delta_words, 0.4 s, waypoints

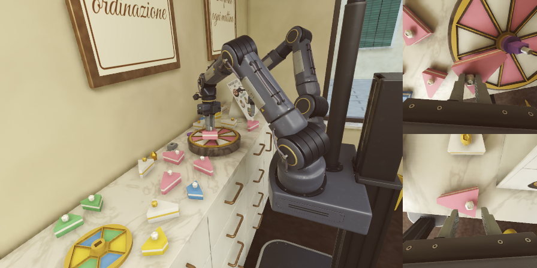R 287 420 1289, -1 100 0, 29 0 96, 42. L 11 374 975, -3 100 -8, 77 7 64, 18. Base. Camera 516, -3 38 92, 100 8 0

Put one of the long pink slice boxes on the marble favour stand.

R up 1 near 1 L left 1 near 2 close 4
